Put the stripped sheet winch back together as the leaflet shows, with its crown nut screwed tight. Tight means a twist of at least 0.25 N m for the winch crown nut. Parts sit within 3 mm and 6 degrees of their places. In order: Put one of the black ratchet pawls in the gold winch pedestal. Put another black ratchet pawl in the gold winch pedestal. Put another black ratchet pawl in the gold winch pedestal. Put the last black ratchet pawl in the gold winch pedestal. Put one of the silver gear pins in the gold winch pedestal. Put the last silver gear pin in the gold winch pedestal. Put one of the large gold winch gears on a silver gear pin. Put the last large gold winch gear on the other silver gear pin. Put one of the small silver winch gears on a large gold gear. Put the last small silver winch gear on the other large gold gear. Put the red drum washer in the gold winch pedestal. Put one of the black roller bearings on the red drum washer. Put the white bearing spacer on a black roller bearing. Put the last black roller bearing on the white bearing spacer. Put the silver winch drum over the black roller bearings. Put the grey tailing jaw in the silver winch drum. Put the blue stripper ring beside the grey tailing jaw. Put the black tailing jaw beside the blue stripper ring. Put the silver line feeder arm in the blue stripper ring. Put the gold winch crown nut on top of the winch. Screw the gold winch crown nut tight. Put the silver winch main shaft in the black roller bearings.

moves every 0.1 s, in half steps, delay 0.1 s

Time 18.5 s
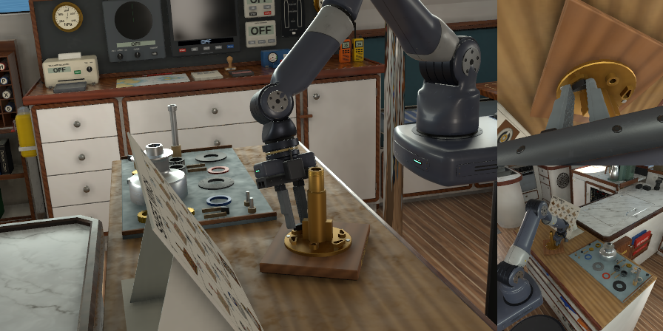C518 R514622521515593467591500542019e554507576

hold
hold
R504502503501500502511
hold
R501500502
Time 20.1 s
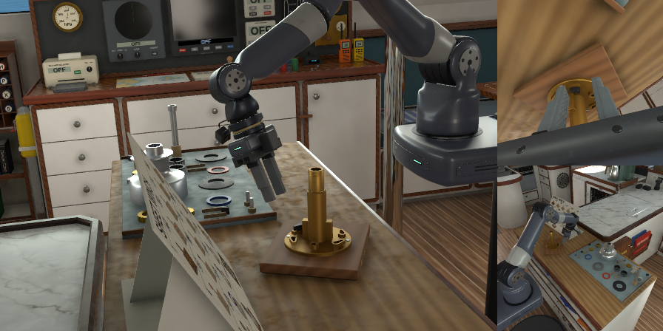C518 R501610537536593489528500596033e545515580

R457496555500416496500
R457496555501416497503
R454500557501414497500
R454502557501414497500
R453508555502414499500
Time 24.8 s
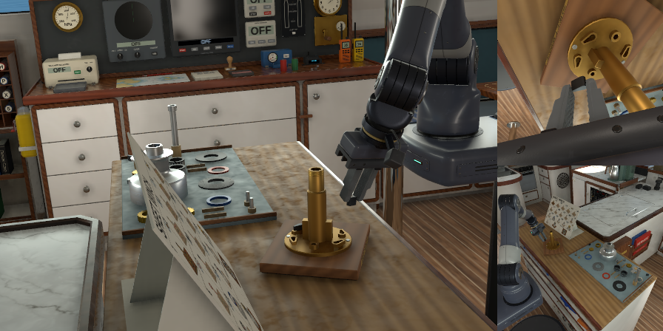C518 R535611510468591525413483453019e582504555

R463556474
R479532491498498501500
hold
hold
hold
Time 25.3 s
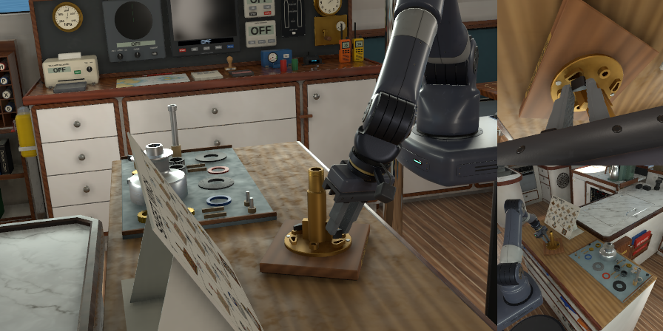C518 R530619506466591523415481450019e579510552

R498502501
R498506501499502498500
R500510500
R501508502
R504504503
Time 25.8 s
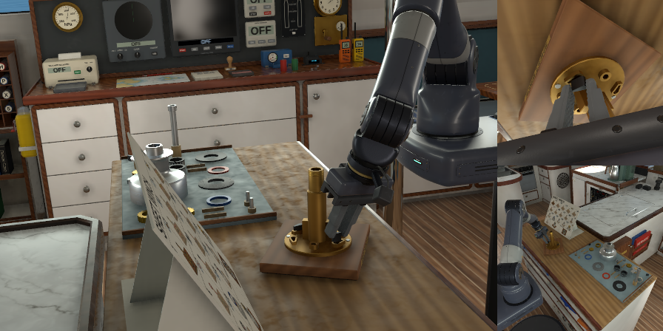C518 R530621506467592523415482451019e578512551

R505500504
R506500506
R506500506502500499500
R504500503509500491500
R501500502516500484500
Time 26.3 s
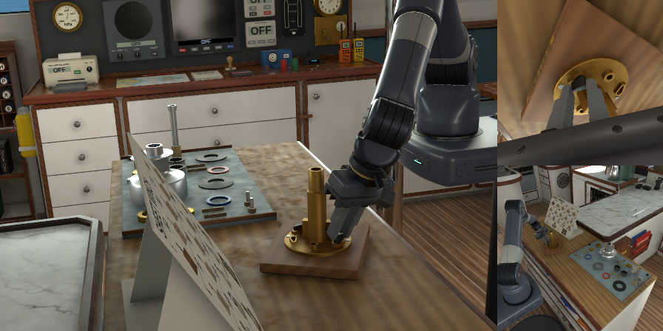C518 R531621507470592525414485450018e578513550

R498502501518500483500
R498504501515500485500
R498504501509500491500
R500504500
hold
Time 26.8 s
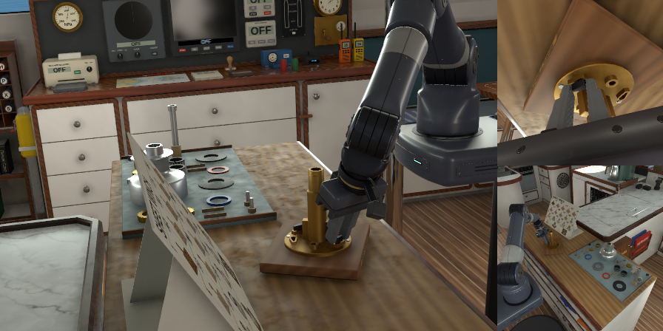C518 R530622506480591536414501450018e575520547

R501500502
hold
hold
R501500502500500500511
hold
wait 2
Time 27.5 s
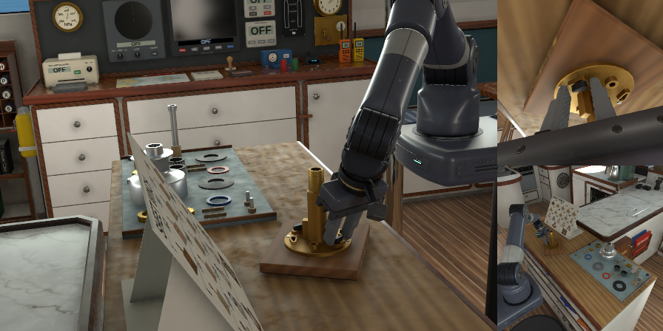C518 R530623506480591536414501449030e575520547

hold
hold
R494466489498504501500
R487436475498512501500
R476424468497534499500
R466428464497556499500
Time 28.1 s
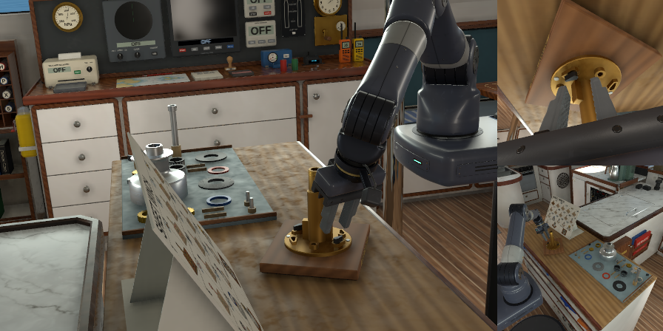C518 R526609500486592538406500466030e573521547

R462436475497570499500
R460444494497580499500
R462454518497582499500
R466462539497584499503
R467474548496584502500
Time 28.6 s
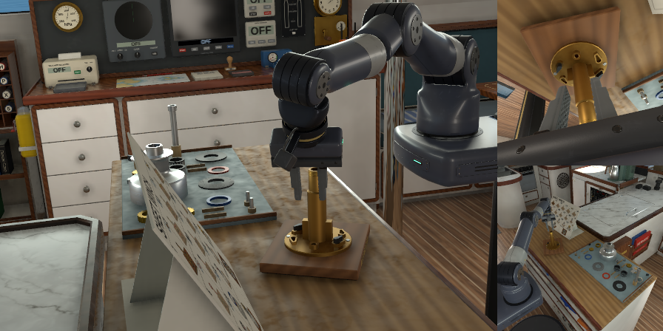C518 R517597502513593536405501532032e560536549

R462480548496584502500
R458488541496580502500
R452494538497582504500
R445498537499584503500
R441502534499582503500
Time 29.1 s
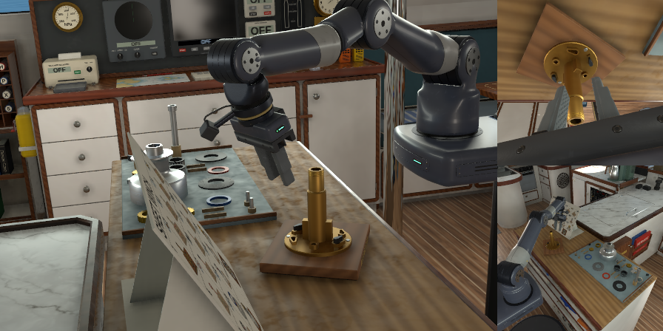C518 R504595512531594515457500590033e548534561

R438508532497582504500
R435510531498582505503
R431510533500584504500
R429514532502582504500
R427516533502580504500
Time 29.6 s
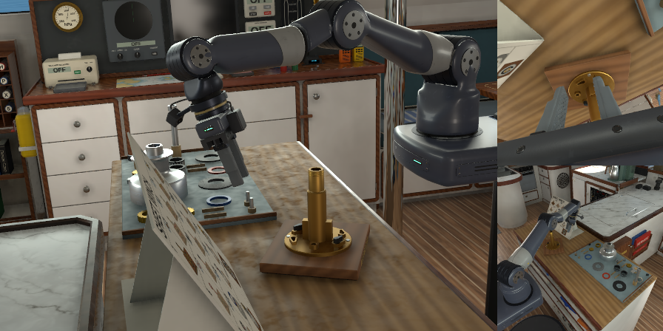C518 R485598521530595489533500594036e539535572

R424518537500582504500
R427518542500584504500
R434520545502582504500
R440522549504582503500
R446524552504580503500
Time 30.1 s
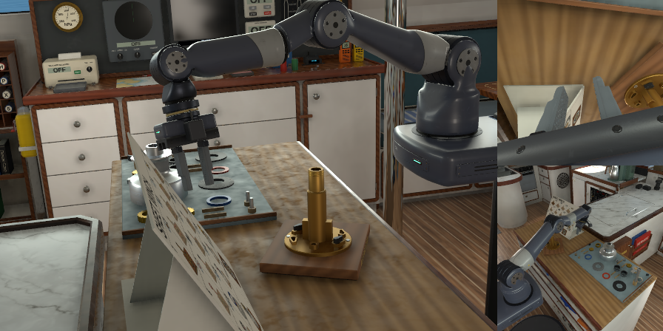C518 R465604532512596474591500542036e534533583

R446530559504576503500
R442538566503572501500
R450550559503554501500
R467554543501528502500
R485536522501510502500
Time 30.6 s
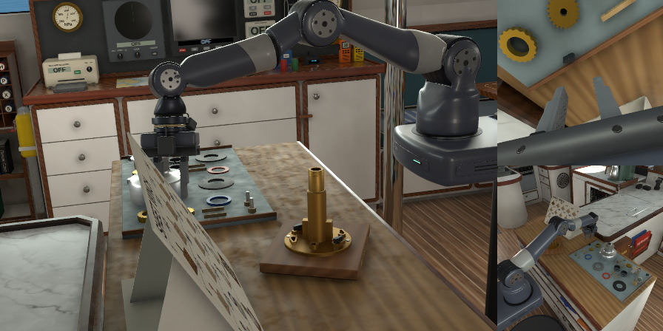C518 R451617547497596474599500488036e530536590

R497512506
hold
hold
R502520504500502500496
R502540504500504500500
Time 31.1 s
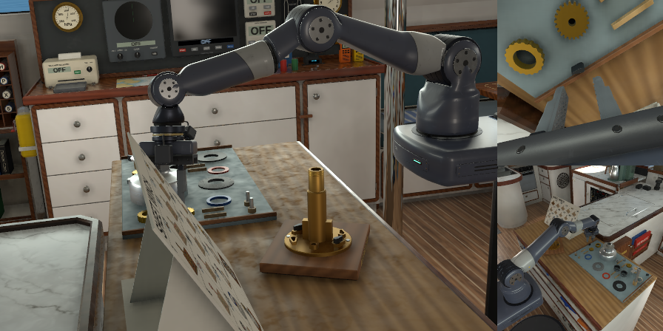C518 R451620547496597474599501487032e530538590

R504540503
R503526501
R504514503
hold
hold
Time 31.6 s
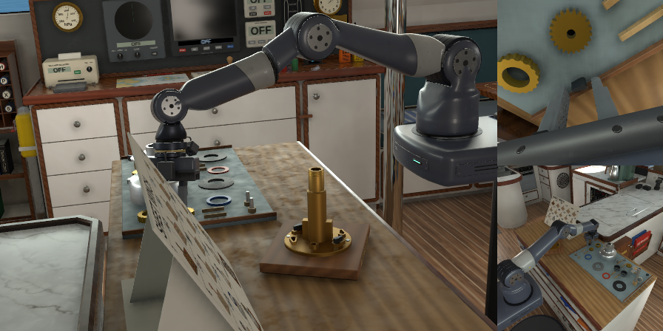C518 R451627548496597474599500486032e529541589

R501498502500500500493
hold
R501498502498500501493
R501498502498500501493
R501498502500500500493
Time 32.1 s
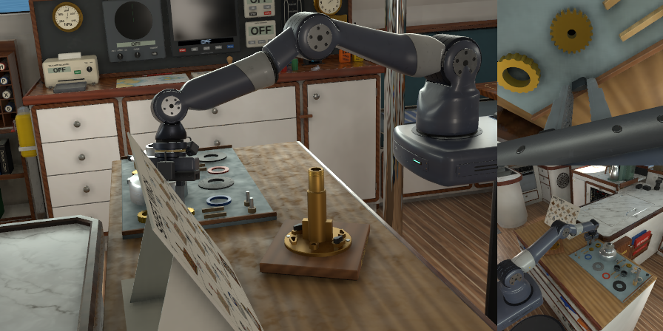C518 R451627548496596474599501486019e529541590

R503498501
hold
R503498501500500500493
R501498502500500500504
hold
hold
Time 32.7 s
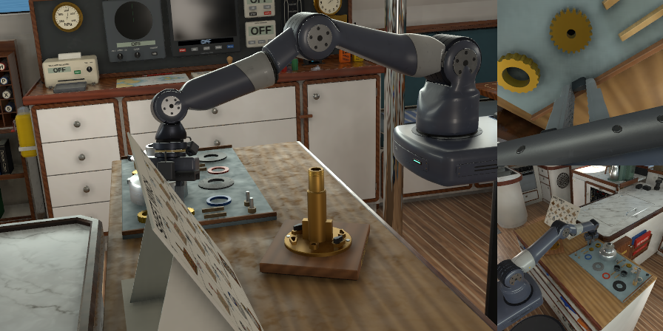C518 R451627548496597474599500486018e529541589

hold
hold
R513468495500496500500
R530442484500490500500
R555442468501468497500
R580458454502444492500
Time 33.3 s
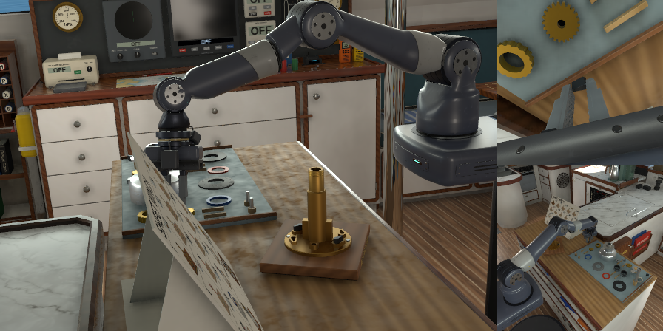C518 R458618544500597474600500498018e532532588

R587472450504434491500
R587478450504430491500
R588482452505428493500
R584486454506430494500
R584488454506430494500
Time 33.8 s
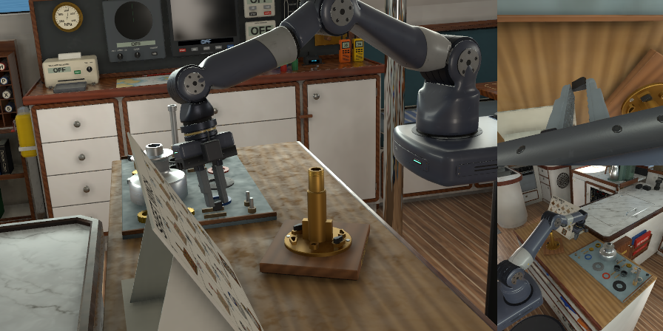C518 R481612530519597486580492559018e539527577

R584492454508428493500
R583496457509430495500
R583498455508430498500
R581502456507434501500
R577514458507442501500
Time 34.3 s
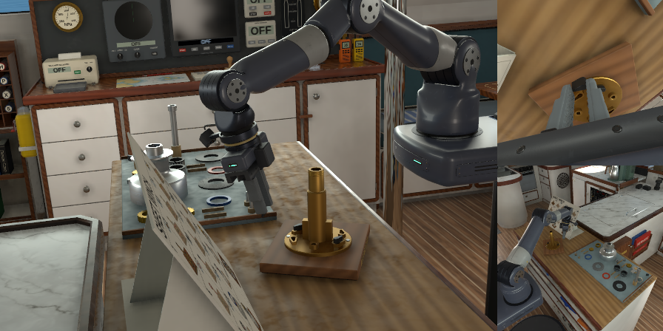C518 R503612517524597509526484595019e550526564

R557528467504462500500
R533538482502484499500
R517528493
hold
hold
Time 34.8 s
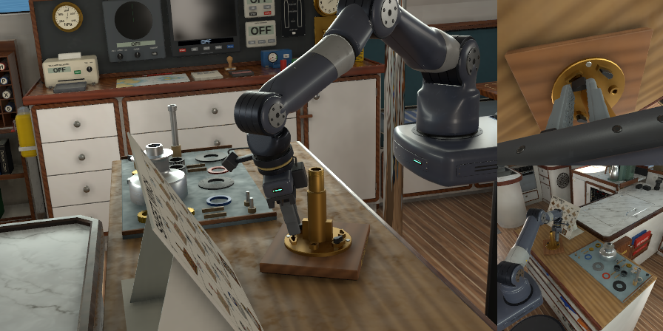C518 R512619511522596516509482598019e554528558

hold
R501502502499502498500
R501506502
R499508503
R501506502
R502504499
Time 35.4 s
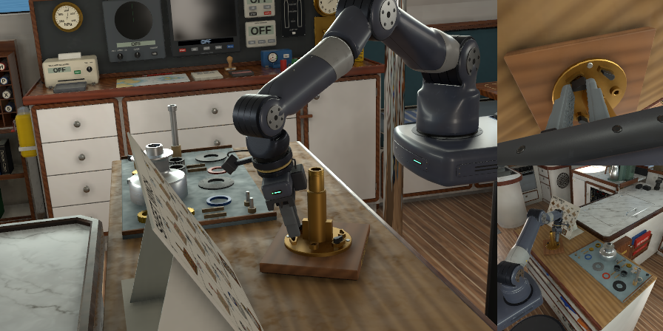C518 R512620511523596515509482598019e553529558

hold
R503500496
R503498496497500499500
R500500500489500497500
R501500502477500496500
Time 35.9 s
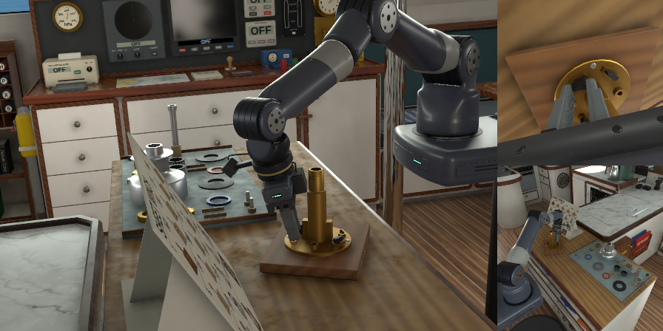C518 R512621510523596514509483598019e553530558

R502500504475500496500
R502500504477500496500
R502502504486500496500
R502502504
R501502502
